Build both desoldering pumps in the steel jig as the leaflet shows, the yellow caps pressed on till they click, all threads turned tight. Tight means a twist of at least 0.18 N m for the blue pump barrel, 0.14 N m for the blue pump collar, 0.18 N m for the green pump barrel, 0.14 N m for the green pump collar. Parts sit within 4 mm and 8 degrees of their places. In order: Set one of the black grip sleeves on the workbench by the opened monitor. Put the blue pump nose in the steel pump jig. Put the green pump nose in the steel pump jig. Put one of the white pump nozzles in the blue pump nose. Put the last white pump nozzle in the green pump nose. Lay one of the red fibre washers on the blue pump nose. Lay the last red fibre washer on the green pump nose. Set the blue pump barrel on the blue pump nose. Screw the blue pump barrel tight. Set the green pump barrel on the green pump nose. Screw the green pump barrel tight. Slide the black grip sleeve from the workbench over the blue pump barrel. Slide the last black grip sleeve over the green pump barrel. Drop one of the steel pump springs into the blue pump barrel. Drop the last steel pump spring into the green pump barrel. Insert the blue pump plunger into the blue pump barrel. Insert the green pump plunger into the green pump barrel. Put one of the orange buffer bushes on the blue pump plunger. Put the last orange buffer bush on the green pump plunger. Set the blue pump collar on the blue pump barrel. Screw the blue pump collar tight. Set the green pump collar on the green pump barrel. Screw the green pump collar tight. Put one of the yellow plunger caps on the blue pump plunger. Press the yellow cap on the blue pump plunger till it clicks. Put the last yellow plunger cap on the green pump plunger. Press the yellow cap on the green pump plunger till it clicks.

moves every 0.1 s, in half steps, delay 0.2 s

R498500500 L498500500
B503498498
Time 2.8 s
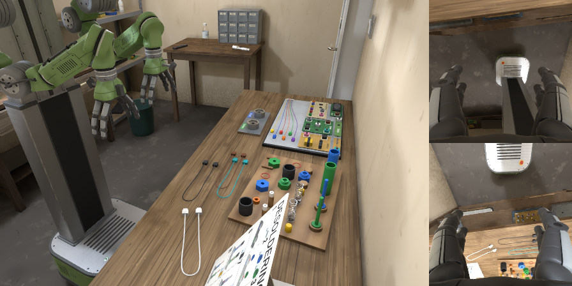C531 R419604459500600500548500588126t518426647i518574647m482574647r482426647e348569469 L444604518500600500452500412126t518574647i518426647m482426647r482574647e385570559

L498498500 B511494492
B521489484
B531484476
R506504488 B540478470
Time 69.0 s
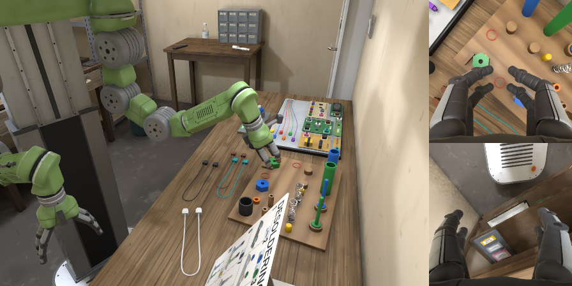C531 R396658388500600500578500562126t518426647i518574647m482574647r482426647e333616427 L543637450541591510524500403025t518520647i518480646m482480647r482520647e453612471

hold
hold
L499498503
hold
hold
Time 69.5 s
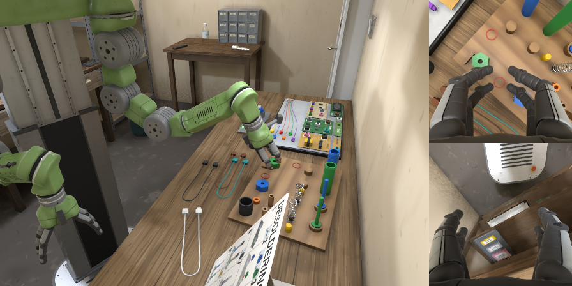C531 R396658388500600500578500562126t518426647i518574647m482574647r482426647e333616427 L543637450541591510524500403025t518520647i518480646m482480647r482520647e453612471

hold
L498516501
L497534502
L497542502
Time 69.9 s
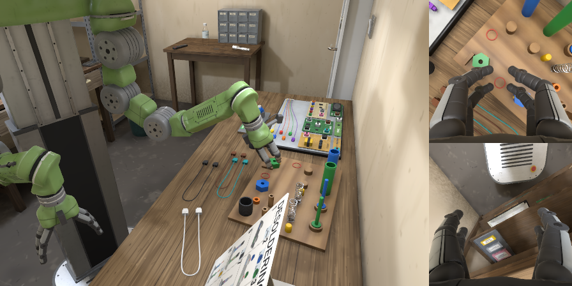C531 R396658388500600500578500562126t518426647i518574647m482574647r482426647e333616427 L543638450541591510524500403025t518520647i518480646m482480647r482520647e452612471

L498542501
L498532501
L498520501
L498508501
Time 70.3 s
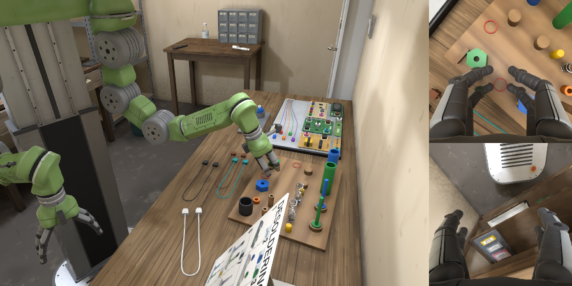C531 R396658388500600500578500562126t518426647i518574647m482574647r482426647e333616427 L543647450541591510524500403025t518520647i518480646m482480647r482520647e450616472

hold
hold
Lt500495500i500504500m500505500r500495500
hold
Lt500495500i500504500m500505500r500495500
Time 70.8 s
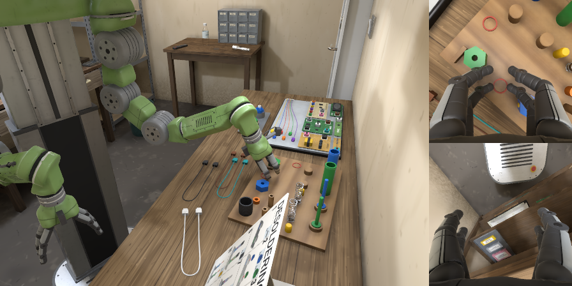C531 R396658388500600500578500562126t518426647i518574647m482574647r482426647e333616427 L543648450541591510524500403023t518519647i518480646m482480647r482519647e450616472

Lt500499500m500501500r500499500
Lt500497499i500504499m500505498r500495498
Lt500496498i500507498m500509497r500492497
Lt500496498
Li500504498
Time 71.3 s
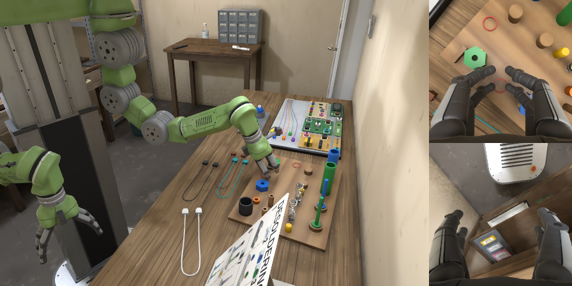C531 R396658388500600500578500562126t518426647i518574647m482574647r482426647e333616427 L543648450541591510524500403013t518514646i518485646m482483647r482517647e450616472

hold
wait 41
L498496501
L498488501
L498478501
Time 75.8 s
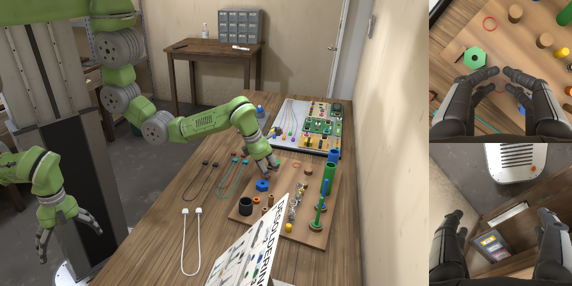C531 R396658388500600500578500562126t518426647i518574647m482574647r482426647e333616427 L543648450541591510524500403004t518511644i518491644m482483647r482517647e450616472

L498470501
L498474501
L500486500
hold
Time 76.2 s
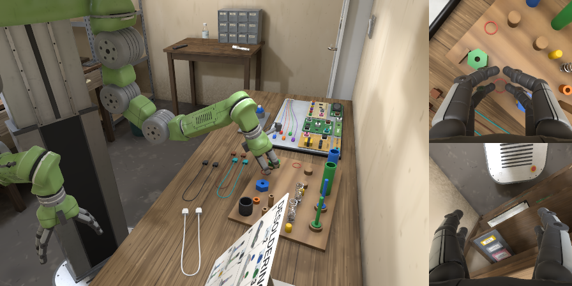C531 R396658388500600500578500562126t518426647i518574647m482574647r482426647e333616427 L543643450541591510524500403004t518511644i518491644m482483647r482517647e451615472

L498498501
hold
L498494513
L501484534500496500500
L504474560500490500500
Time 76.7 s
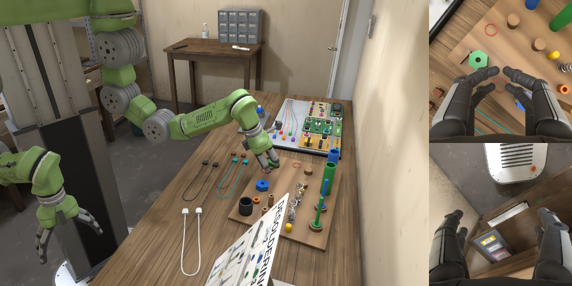C531 R396658388500600500578500562126t518426647i518574647m482574647r482426647e333616427 L543642450541591510524500403004t518511644i518491644m482483647r482517647e451614472

L506466584500486500500
L505468600500484500500
L508474608500484500500
L507482611503484501500
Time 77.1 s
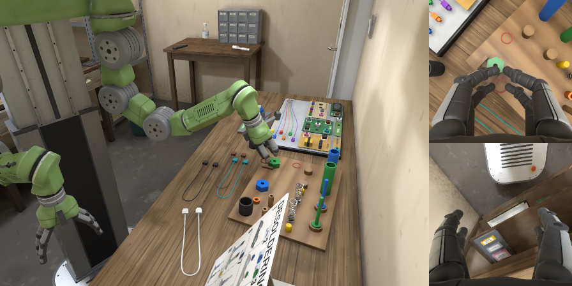C531 R396658388500600500578500562126t518426647i518574647m482574647r482426647e333616427 L544637465540591513531499405004t518511644i518491644m482483647r482517647e451612476

L507486611503482501500
L507486611500482500500
L507486611500482500500
L507488611502482499500
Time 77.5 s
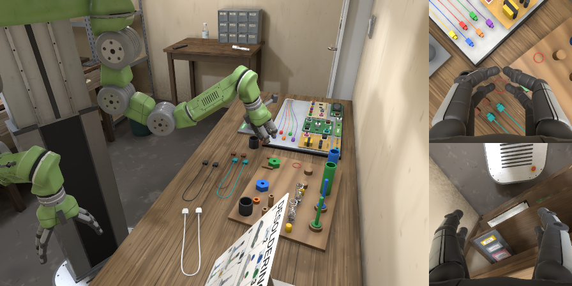C531 R396658388500600500578500562126t518426647i518574647m482574647r482426647e333616427 L546633489538591518543500410004t518511644i518491644m482483647r482517647e454611482

L509488610502482499500
L509486610502484499500
L507486611502484499500
L507488611502482499500
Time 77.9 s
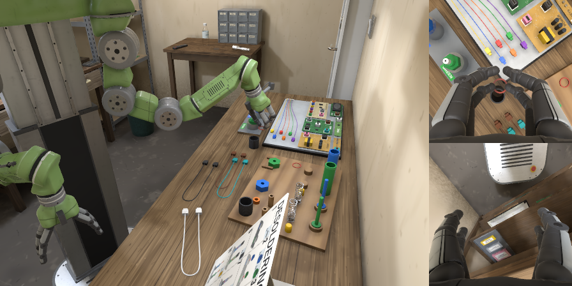C531 R396658388500600500578500562126t518426647i518574647m482574647r482426647e333616427 L548631513535591522554499416004t518511644i518491644m482483647r482517647e459608489

L507490611502482499500
L506494609500482500500
L506498609500482500500
L507502606502484499500
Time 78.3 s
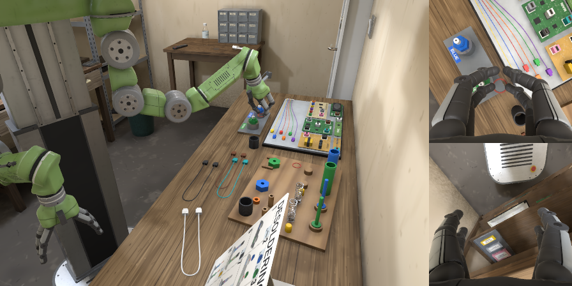C531 R396658388500600500578500562126t518426647i518574647m482574647r482426647e333616427 L549629537532591527564500423004t518511644i518491644m482483647r482517647e465605498

L505504600502484499500
L505506579502488499500
L504508553502492499500
L501508527502496499500
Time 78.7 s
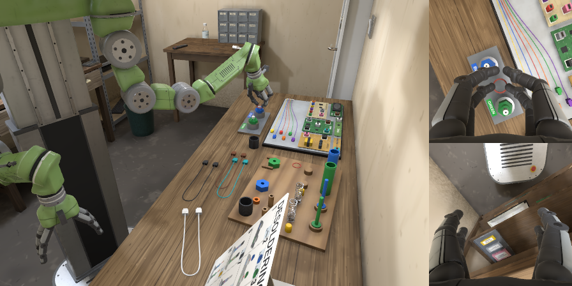C531 R396658389500600500578500562126t518426647i518574647m482574647r482426647e333616427 L551630560528591530573500432004t518511644i518491644m482483647r482517647e471601508

hold
hold
hold
hold
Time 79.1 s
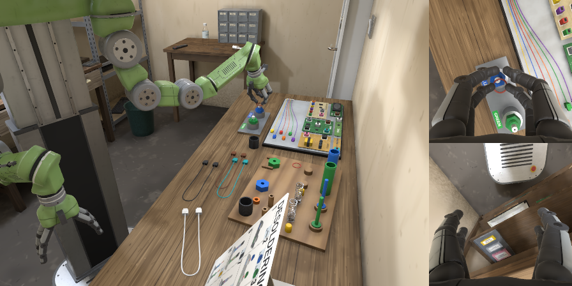C531 R396658388500600500578500562126t518426647i518574647m482574647r482426647e333616427 L551631565528591531575500434004t518511644i518491644m482483647r482517647e471600509

hold
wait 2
L498498497
hold
hold
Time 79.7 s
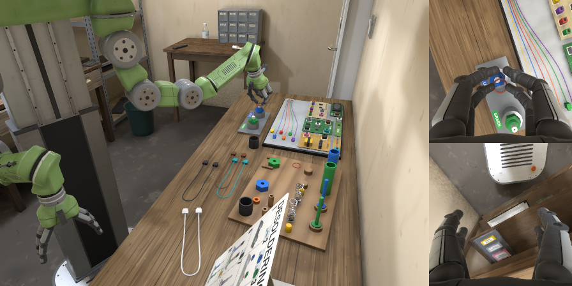C531 R396658389500600500578500562126t518426647i518574647m482574647r482426647e333616427 L552631565528591531575500434004t518511644i518491644m482483647r482517647e471601509

hold
L500500512
L501502522
L501508518
L500510509
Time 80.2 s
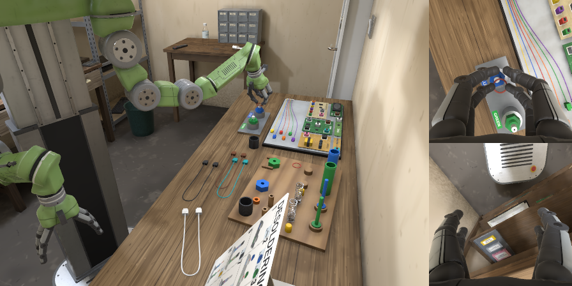C531 R396658388500600500578500562126t518426647i518574647m482574647r482426647e333616427 L552632567528591531575500434004t518511644i518491644m482483647r482517647e472600510

L498512501
L497512499
L499508498
hold
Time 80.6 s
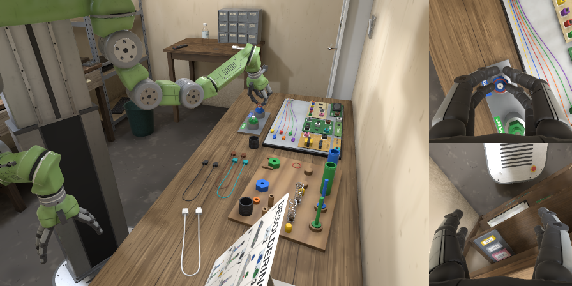C531 R396658389500600500578500562126t518426647i518574647m482574647r482426647e333616427 L552635568528591531575500434004t518511644i518491644m482483647r482517647e472601511

hold
L497498499
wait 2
L497500499
L497504499
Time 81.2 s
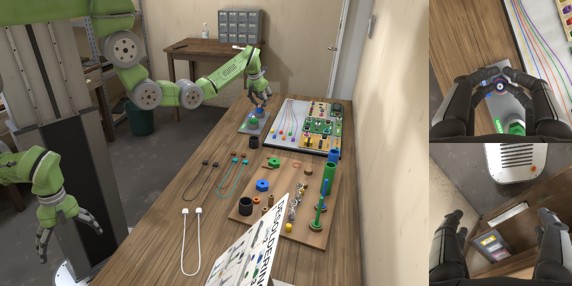C531 R396658388500600500578500562126t518426647i518574647m482574647r482426647e333616427 L552635568528591531575500434004t518511644i518491644m482483647r482517647e472601510

L497508499
L499506498
hold
hold
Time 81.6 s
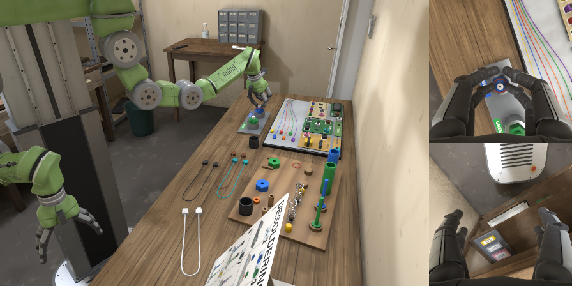C531 R396658389500600500578500562126t518426647i518574647m482574647r482426647e333616427 L552637568528591531575500434004t518511644i518491644m482483647r482517647e471602510

L498500501
hold
L497498499
hold
Li500499500m500508497
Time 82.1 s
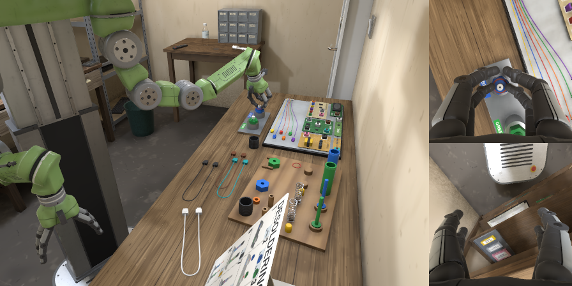C531 R396658388500600500578500562126t518426647i518574647m482574647r482426647e333616427 L552637568528591531575500434004t518511644i518491644m482483647r482517647e472602510

Lt500504501i500495501m500503498r500497498
Lt500510502i500489503m500497500r500503500
Lt500512502i500488503m500494500r500506500
Li500491502m500493500r500507500
Lm500496500r500505500
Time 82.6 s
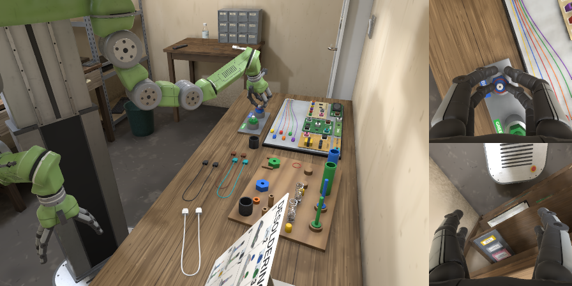C531 R396658388500600500578500562126t518426647i518574647m482574647r482426647e333616427 L552637568528591531575500434017t518517646i518484645m482482646r482518646e471602510

Lt500501500r500502500
hold
Li500499500
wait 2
L500476496i500501500
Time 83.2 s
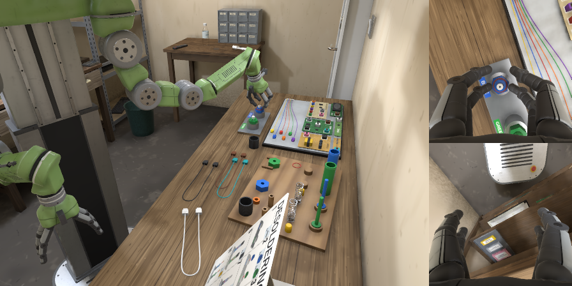C531 R396658388500600500578500562126t518426647i518574647m482574647r482426647e333616427 L552637568528591531575500434030t518523647i518477647m482477646r482523646e471602510

L500454488t500493498i500510497m500510497r500490497
L505450468500506500500t500498500i500502500m500502500r500498500
L508462445500512500500t500494499i500509498m500508498r500492498
L513480420500516500500t500502501i500497501m500497501r500502501
